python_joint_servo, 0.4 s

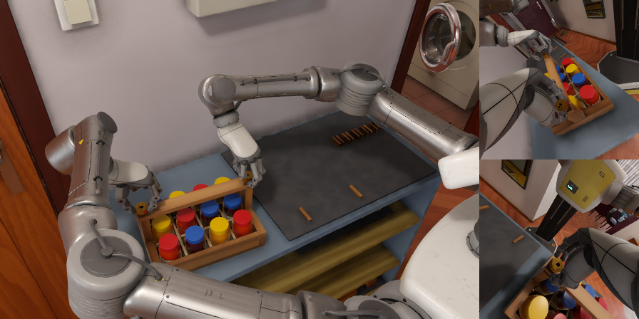R joints 96 23 -72 68 131 -107 -106, 592 24 176, 0 0 -100, -100 5 0, 38, tips 14 24 134, 26 78 135, 7 78 135, -11 44 71. L joints 90 64 -81 75 139 -81 -79, 670 290 175, 0 0 -100, 26 97 0, 23, tips 15 -31 134, 26 -70 135, 6 -70 135, -11 -43 68. Torso joints 632. Base. Camera 18 555 944, 55 -49 -68, -65 -76 2
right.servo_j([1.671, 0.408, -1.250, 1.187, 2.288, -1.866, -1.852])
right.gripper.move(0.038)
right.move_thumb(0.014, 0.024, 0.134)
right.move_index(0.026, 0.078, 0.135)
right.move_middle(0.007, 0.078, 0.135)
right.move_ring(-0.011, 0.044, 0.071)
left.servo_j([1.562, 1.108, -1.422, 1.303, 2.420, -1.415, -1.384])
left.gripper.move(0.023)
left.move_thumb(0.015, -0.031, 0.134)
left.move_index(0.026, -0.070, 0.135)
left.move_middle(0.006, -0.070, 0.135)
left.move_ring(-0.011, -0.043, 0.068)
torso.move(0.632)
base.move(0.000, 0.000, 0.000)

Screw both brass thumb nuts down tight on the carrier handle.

right.servo_j([1.671, 0.410, -1.250, 1.190, 2.289, -1.865, -1.851])
left.servo_j([1.562, 1.003, -1.391, 1.162, 2.401, -1.647, -1.643])
left.gripper.move(0.008)
left.move_thumb(0.019, -0.068, 0.119)
left.move_index(0.023, -0.050, 0.128)
left.move_middle(0.006, -0.051, 0.127)
left.move_ring(-0.011, -0.043, 0.064)
